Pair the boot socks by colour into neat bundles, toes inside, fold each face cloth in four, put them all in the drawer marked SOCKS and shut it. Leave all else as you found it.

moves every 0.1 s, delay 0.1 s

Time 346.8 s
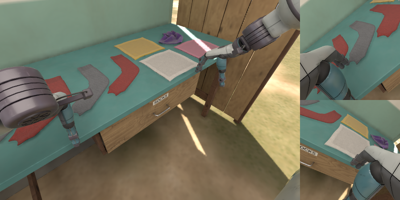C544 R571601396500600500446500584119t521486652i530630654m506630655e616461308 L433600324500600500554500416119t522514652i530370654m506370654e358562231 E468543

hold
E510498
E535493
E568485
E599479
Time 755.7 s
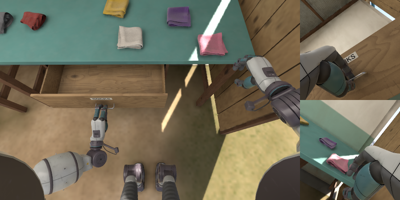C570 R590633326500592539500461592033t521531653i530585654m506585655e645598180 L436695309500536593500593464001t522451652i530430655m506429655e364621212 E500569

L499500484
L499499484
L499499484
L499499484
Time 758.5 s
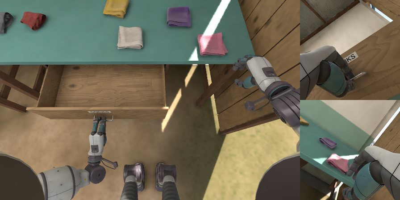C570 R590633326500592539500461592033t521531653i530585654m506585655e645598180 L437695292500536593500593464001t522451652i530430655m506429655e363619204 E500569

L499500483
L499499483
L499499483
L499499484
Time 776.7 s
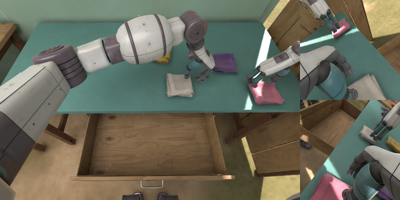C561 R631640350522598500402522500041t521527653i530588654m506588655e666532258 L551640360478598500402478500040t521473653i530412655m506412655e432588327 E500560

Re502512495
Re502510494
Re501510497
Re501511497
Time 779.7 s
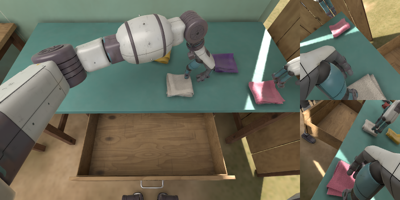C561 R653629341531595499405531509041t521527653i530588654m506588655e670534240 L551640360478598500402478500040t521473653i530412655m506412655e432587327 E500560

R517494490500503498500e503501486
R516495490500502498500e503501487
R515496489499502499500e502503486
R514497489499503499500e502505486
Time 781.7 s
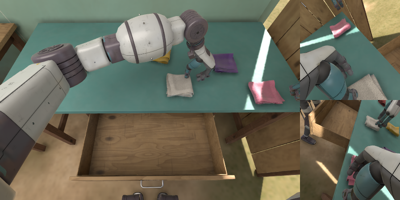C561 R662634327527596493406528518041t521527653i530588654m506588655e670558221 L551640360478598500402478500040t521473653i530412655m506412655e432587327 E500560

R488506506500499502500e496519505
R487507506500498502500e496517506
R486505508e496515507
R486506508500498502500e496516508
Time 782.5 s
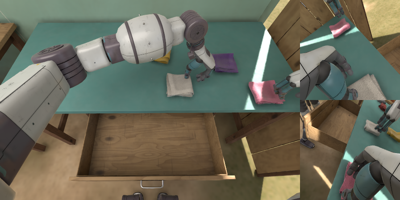C561 R650639334523597495404523513041t521527653i530588654m506588655e667572228 L551640361478598500402478500040t521473653i530412655m506412655e432587327 E500560

R484503510500497501500e496511512
R485501511500497501500e496510512
R485501511500497501500e496509512
R486499511501497501500
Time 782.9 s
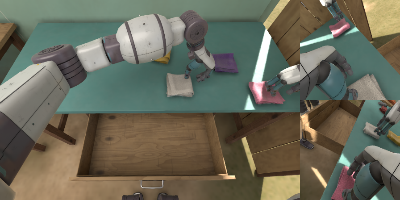C561 R643639338522598496403522508041t521527653i530588654m506588655e665576233 L551640360478598500402478500040t521473653i530412655m506412655e432587327 E500560

R487499510501498500500
R487499509501498500500e496506510
R488498509500498500500e496504511
R489499509500498500500e497504510
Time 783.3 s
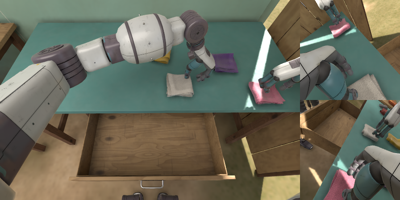C561 R638639343522598498403522505041t521527653i530588654m506588655e663579238 L551640360478598500402478500040t521473653i530412655m506412655e432587327 E500560

R490499508500498500500e497504509
R491499507501498500500e497504508
R492497507501498500500e497502507
R493499505e498503506
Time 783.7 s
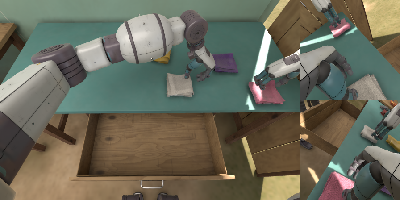C561 R634638346522598499403522502041t521527653i530588654m506588655e662581241 L551640360478598500402478500040t521473653i530412655m506412655e432587327 E500560

R494499504500499500500e499501504
R495500503
R497498503500499500500
R498500502
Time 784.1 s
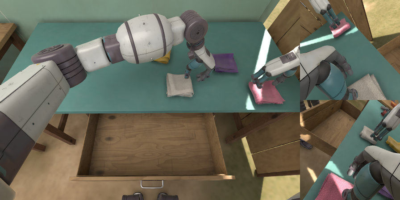C561 R632638348522597499403522501041t521527653i530588654m506588655e661581243 L551640360478598500402478500040t521473653i530412655m506412655e432587327 E500560

R499500501
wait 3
L500501500
R500504500 L500503500
R500508500 L500507500
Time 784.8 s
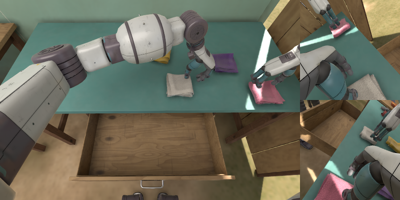C561 R631638348522598499403522501041t521527653i530588654m506588655e661581244 L551640360478598500402478500040t521473653i530412655m506412655e432587327 E500560

R500515500 L500511500
R500519500 L500515500
R500521500501500499500 L500516500500501501500
R501520500 L500516500
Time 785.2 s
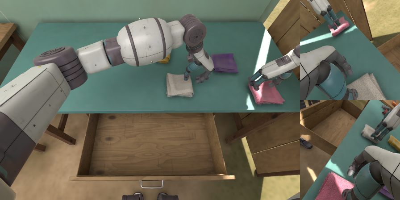C561 R631643348522598499402522501041t521527653i530588654m506588655e660584243 L551644360478598500402478500040t521473653i530412655m506412655e432589326 E500560

R500518500 L500513500
R500515500 L500512499501500500500
R500511500 L500509499
R500507500 L500506500
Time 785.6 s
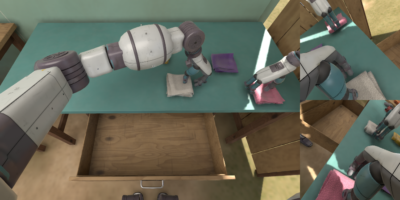C561 R631652348523597500403523501041t521527653i530588654m506588655e659587243 L551651360477597500403477501040t521473653i530412655m506412655e433592324 E500560

R500504500 L500503500
R500501500
hold
hold
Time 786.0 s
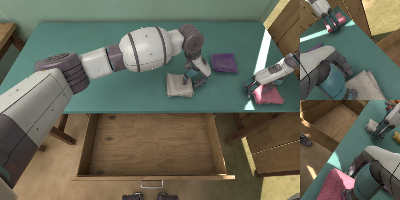C561 R631653348523597500403523501041t521527653i530588654m506588655e659587243 L551652360477597501403477501040t521473653i530412655m506412655e433592324 E500560

hold
hold
hold
R501500500
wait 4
R500501500 L500501500
R500502500 L500502500
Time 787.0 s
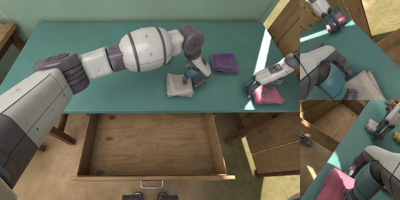C561 R632653348523597500403523501041t521527653i530588654m506588655e659587243 L551652360477597501403477501040t521473653i530412655m506412655e433592324 E500560

R501503499 L499503500
L499503500
R501502500
L500502500
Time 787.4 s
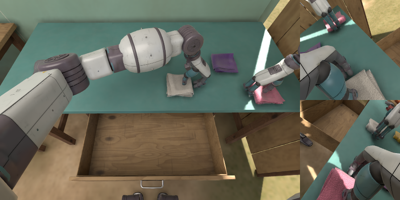C561 R632654348523597500403523501041t521527653i530588654m506589655e659587243 L551653360477597501403477501040t521473653i530412655m506412655e433593324 E500560

R500502500 L499502500
R501502500 L499503500
R501503500
L500502500
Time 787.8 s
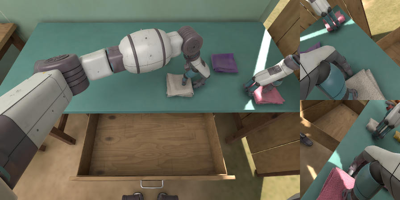C561 R632655348523597500403523501041t521527653i530588654m506589655e658588243 L550654360477597501403477501040t521472653i530412655m506412655e433593324 E500560

hold
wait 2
Rt500504500i500497500m500496500 Lt500496500i500505500m500504500
R501501500t500505500i500496500m500495500 L499500500t500494500i500507500m500505500
R502502500t500505500i500496500m500495500 L498500500i500507500m500505500
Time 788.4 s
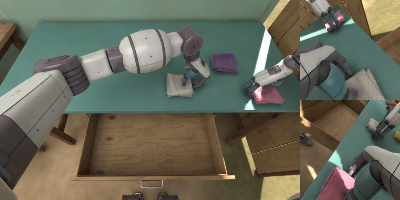C561 R632655348523597500403523501038t521529653i530586654m506587655e658588243 L550654360477597501403477501037t521471653i530415655m506413655e433594324 E500560

R503503500t500505500i500496500m500494500 L498500500t500495500i500507500m500505500
Ri500496500m500494500 L498501500t500495500i500507500m500505500
R502501500t500504500i500495500m500494500 Lt500495500i500507500m500505500
R502501500t500505500i500495500m500494499 L498502500t500494500i500508499m500505500
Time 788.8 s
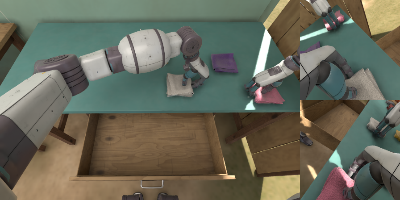C561 R633656348523597500403523501029t521533653i529582655m506581655e658588243 L550654360477597501403477501026t521467654i530422655m506419655e432594324 E500560

R502501501t500505500i500495500m500494499 Lt500494500i500508499m500505500
R502501501t500506500i500495500m500494500 L498502501t500493500i500508500m500505500
R502502500t500506500i500494500m500495500 L498502501t501492499i500506500m500505500
R502502500t500507499i500494499m500495500 L497502500t501497499i500507499m500506500
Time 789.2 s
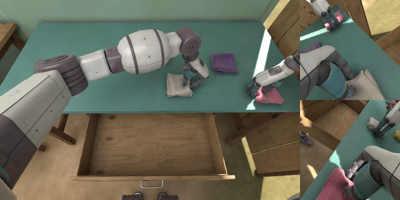C561 R634656348523597500403523501021t521536654i529578655m506574654e658588243 L549654360477597501403477501016t521464654i530430655m506425655e432594324 E500560

R502502500t500503499i500493499m500494499 L497502500i500502499m500506500
R503501500i500493499 L497502500m500506500
Rm500494500 Lm500506500
R503502501i500494500m500494500 L497502501m500506499
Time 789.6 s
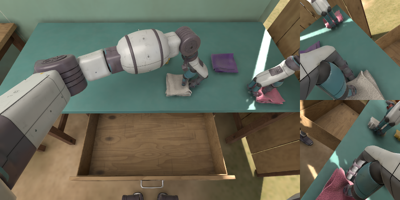C561 R635656348523597500403523501015t521537654i529572655m506570655e659588243 L548654360477597501403477501012t520464654i530431655m506432655e431594323 E500560

Ri500494500m500493500 Lm500506499
R502501500t500503500i500493500m500497499 Lt501491498i500505498m500502498
Ri500491499 L499502500t502484496i500510497m501504498
Rt501507499i500494498m501495498 Lt503477494i499514495m501505497
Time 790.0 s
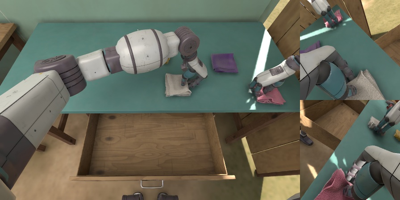C561 R635656348523597500403523501013t521535654i529568656m505567656e659587243 L548654360477597501403477501009t520463654i530433655m506435655e430594323 E500560

R501502501t501515496i500490496m501492497 Lt503477493i499514495m501506497
Rt502523494i500487495m501489496
Rt502525493i499487495m500489496 L499502501m500507497
Ri499488495
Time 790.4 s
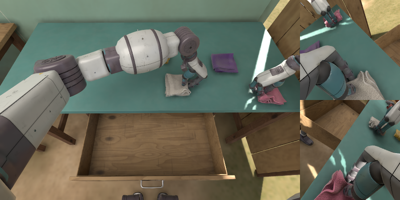C561 R635656348523597500403523501007t521536654i530562654m506564656e659588243 L548655360477597501403477501005t520460653i530435655m506436654e430594323 E500560

Rt503525493m501490495 Li499513495
Rt503525493i500488495 Lt504478494
hold
hold
R502498500 L498498500i500514495m501508497
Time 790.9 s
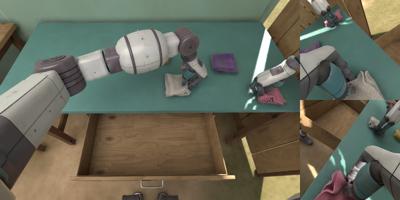C561 R635656348523597500403523501006t521536654i530561654m506564656e659588243 L548655360477597501403477501005t519460654i529435655m506436655e430594323 E500560

R504493500 L497493500t504478493
R506485500500500499500 L496485501500500501500t504477493
R507479500 L496479501m500508496
R506476500i499488495 L495476500i498514495
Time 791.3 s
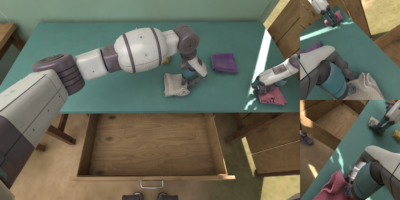C561 R637653348524597500403524501006t521537654i530561654m506564656e659586242 L546651360476597501403476501004t520460654i531436655m506436655e429592324 E500560

R505478499499499500500 L494478499499499500500
R503478500 L493478500
R501478500 L493478501m501508496
R500478499 L493478500t504475492i500514494
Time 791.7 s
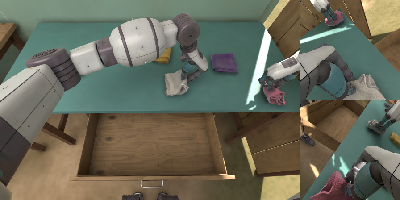C561 R639642348524597500403524500006t521536654i530561654m506564656e662581243 L544640360476597500403476500004t519461654i529436655m505437655e425588326 E500560

R500478498 L493478499
R500478498 L492479498e492487504
R499479498 L491479498
R499479497 L490479497
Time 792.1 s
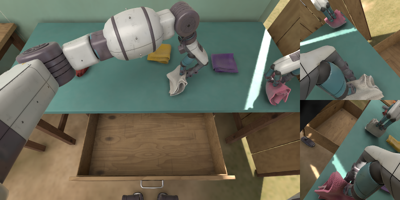C561 R639632347524597500403524500006t521536654i530561654m506564656e663577242 L540631360476597500403476500004t520461654i531437655m505437655e422583327 E500560

R498480497 L490480496
R498482497 L491481497
R498485497 L492484498
R499489497 L494490498
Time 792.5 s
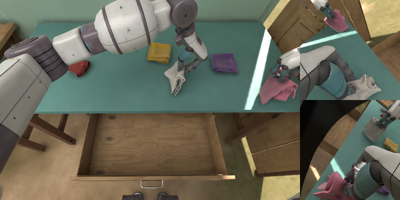C561 R638624346524597500403524500006t521536654i530561654m506564656e665573241 L536623359477597500403477500004t520461654i531437655m505437655e418580327 E500560

R499493498 L496493498
hold
R500499500
hold
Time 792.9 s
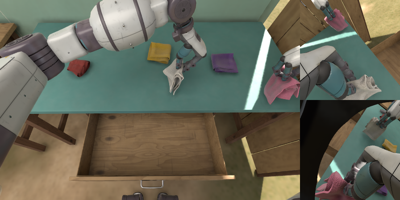C561 R638621345524597500403524500006t521536654i530561654m506564656e665572241 L535620358476597500403476500004t520461654i531437655m505437655e417579327 E500560

hold
hold
hold
hold
